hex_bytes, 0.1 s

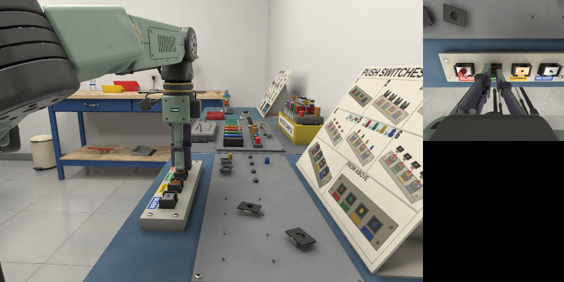R -70 193 576, 0 100 0, -8 0 -100, 9. Base. Camera 246, 0 25 97, 100 0 0

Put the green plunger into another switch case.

80380580B800800800F1C800800800
